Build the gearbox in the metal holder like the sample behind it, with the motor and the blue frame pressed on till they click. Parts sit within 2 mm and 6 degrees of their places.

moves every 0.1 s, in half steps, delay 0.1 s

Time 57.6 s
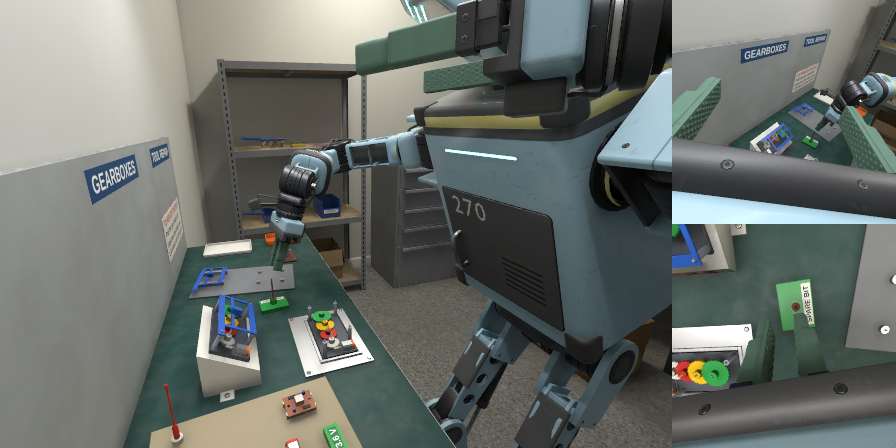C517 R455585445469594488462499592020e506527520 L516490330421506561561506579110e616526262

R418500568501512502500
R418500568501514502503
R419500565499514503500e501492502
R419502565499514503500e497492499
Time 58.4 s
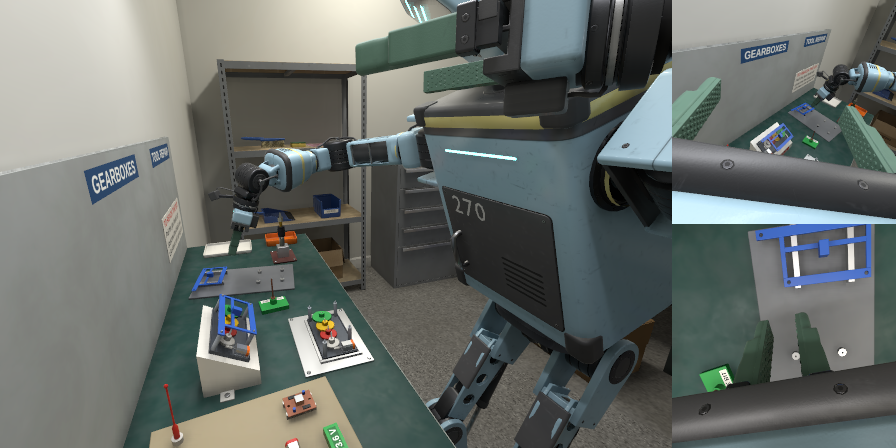C517 R422586471466594492479500598023e505527519 L516490330421506561561506579110e616526262

R433530543501510502500
R440540534501506502500
R456546520501504502500
R470544506
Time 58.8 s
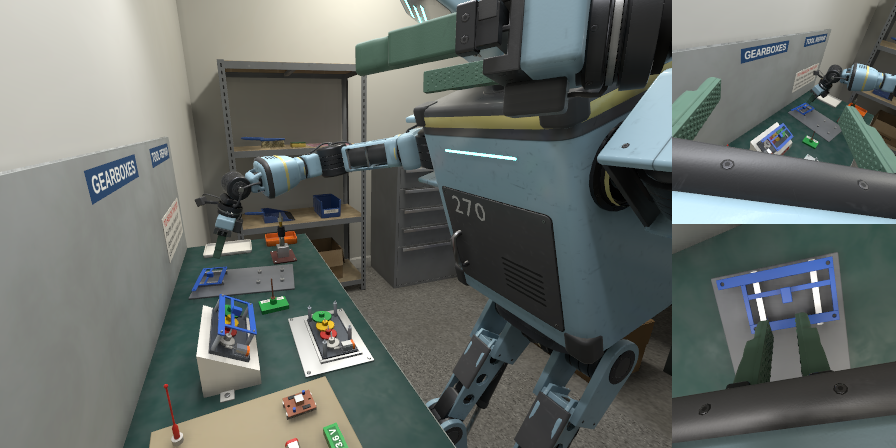C517 R410594479465594494484500599023e500531511 L516490330421506561561506579110e616526262

R485530499
R493516498
R498506501
R500502500
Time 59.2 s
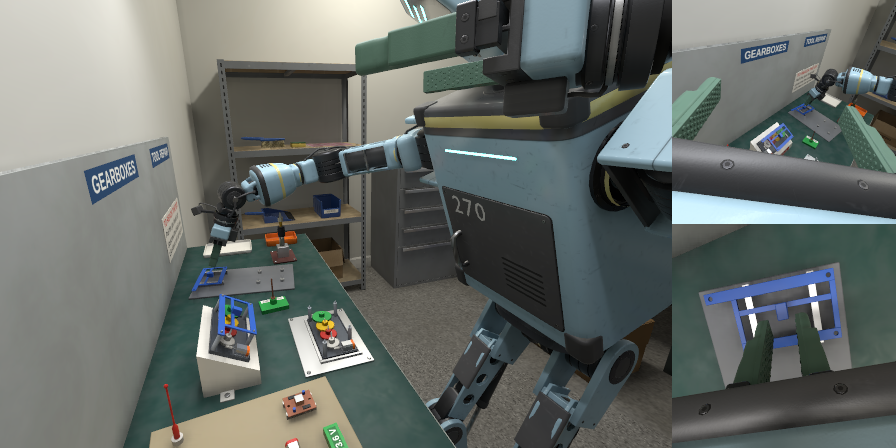C517 R408599479465593494484500599023e498533508 L516490330421506561561506579110e616526262

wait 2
R497516497500502500500
R494532496500504500500
R492536495
R490530497
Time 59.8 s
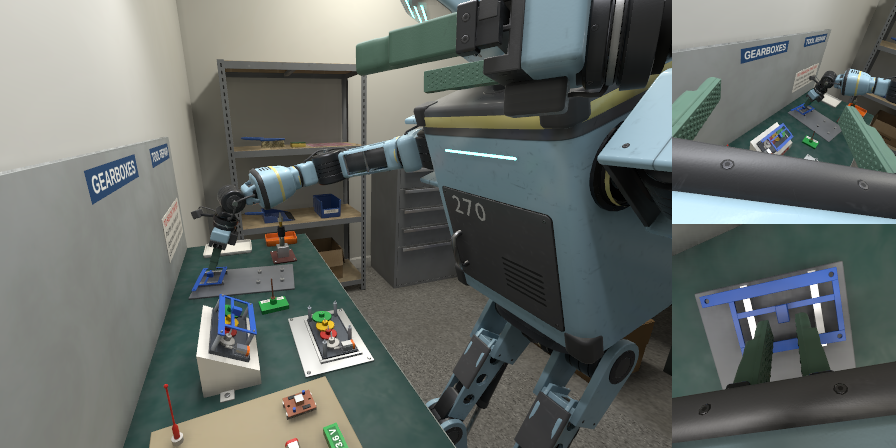C517 R407603478465593495486500599023e497536506 L516490330421506561561506579110e616526262

R493522498
R496512499
hold
R498502501
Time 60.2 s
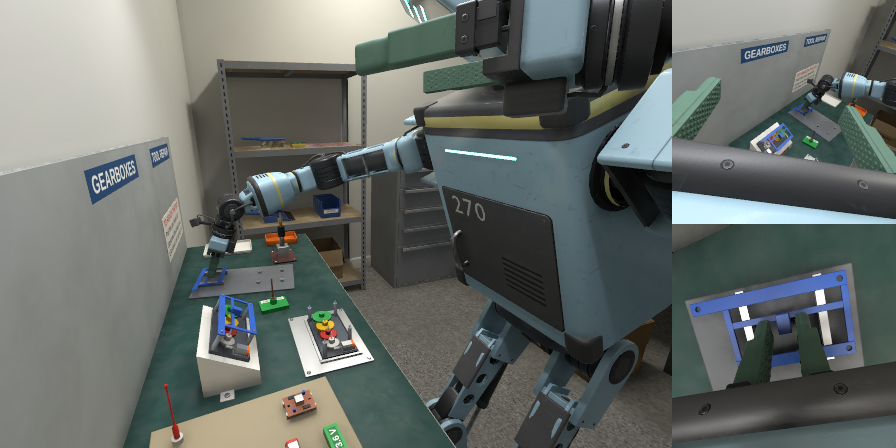C517 R405607478465593495486500599023e496537503 L516490330421506561561506579110e616526262

R500502500500500500478
hold
R500500500
hold
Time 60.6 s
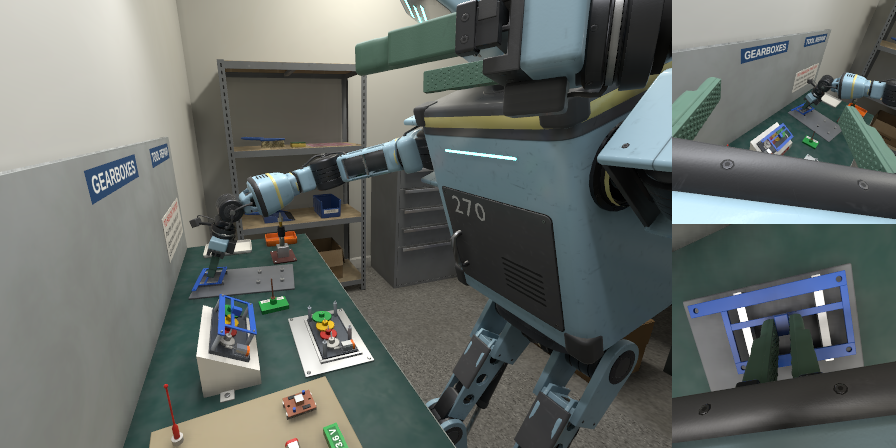C517 R405608478465593495486500599011e496537503 L516490330421506561561506579110e616526262

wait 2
R500478500
R503456497
R514432491
R527422480
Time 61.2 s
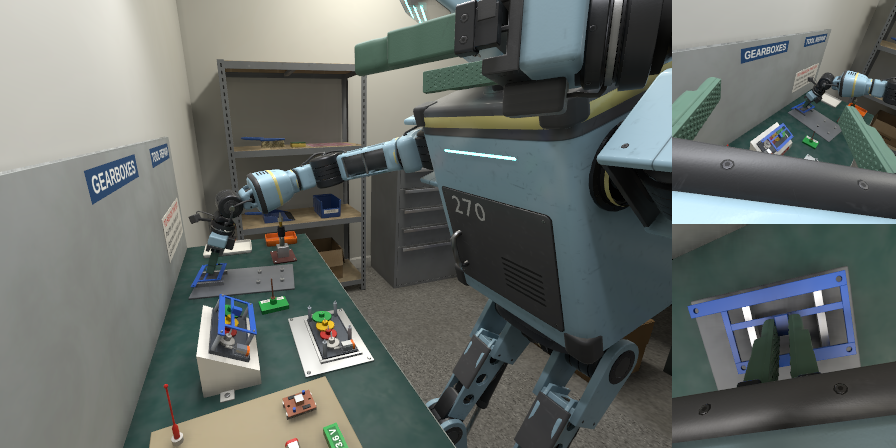C517 R406601477465593495486500599011e497534507 L516490330421506561561506579110e616526262

R547426466500498500500e519460540
R566446453500496500500
R578466444499496498500
R583482440499496498500
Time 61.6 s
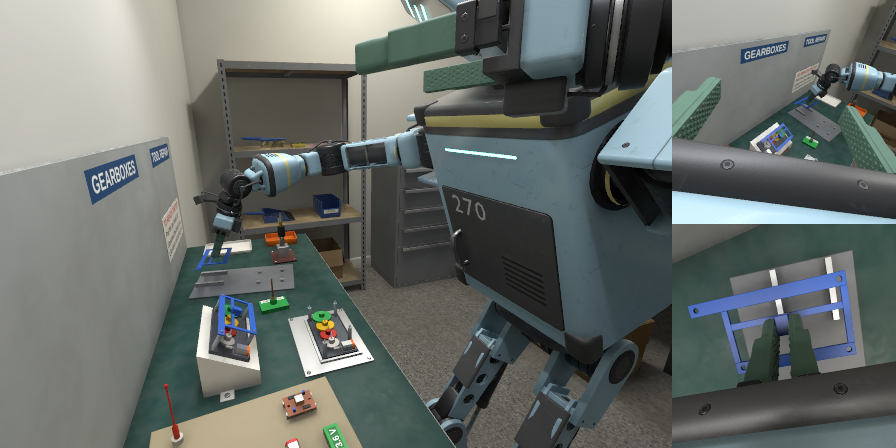C517 R420586468464593495484499599011e502527515 L516490330421506561561506579110e616526262

R585492440499496498500
R586498439499496498500
R586500437499496498500
R584500438499496498500
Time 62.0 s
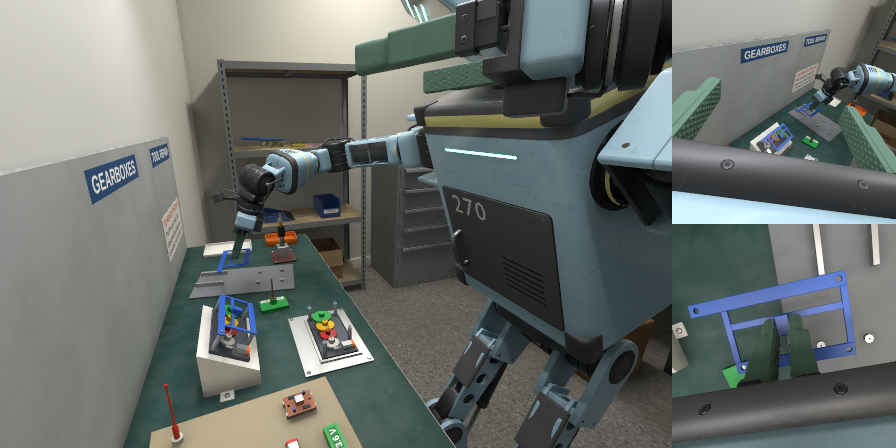C517 R436585456464593494482499598011e505527518 L516490330421506561561506579110e616526262

R586502439499496498500e497498497
R586502439499496498500
R586498437499496498500
R586500439501496497500
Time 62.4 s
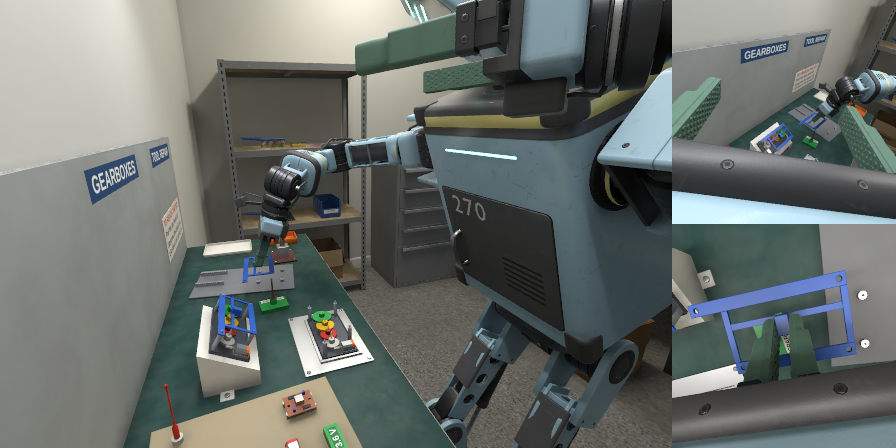C517 R454585443465593493479499598011e503528517 L516490330421506561561506579110e616526262

R586500439499496498500
R585500440499496498500
R585500440499496498500e471512455
R583504440501496497500e468514446
